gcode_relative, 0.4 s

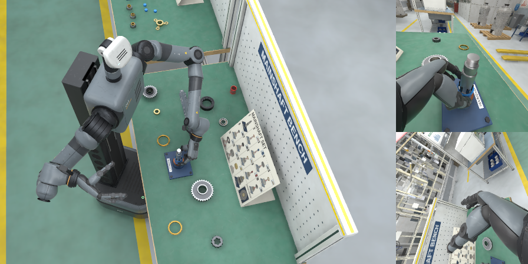R 261 -448 641, 73 68 -4, 62 -68 -39, 96, tips 17 -13 122, 29 106 123, 6 107 125, -18 107 121. L 372 -45 75, -57 -31 -76, -57 82 9, 27, tips 16 -15 124, 26 -73 125, 6 -45 63, -14 -43 56. Base. Camera 612 -867 1922, -9 48 -87, 95 30 6

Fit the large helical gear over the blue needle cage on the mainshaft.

T2 G91 G1 X0.0 Y0.0 Z0.0 A0.0 B0.0 C0.0 S37.7
T2 M100 (thumb) 0.5 5.4 0.0
T2 M100 (index) 1.1 -8.9 0.0
T2 M100 (middle) 0.0 1.2 7.5
T2 M100 (ring) -0.1 1.2 5.5
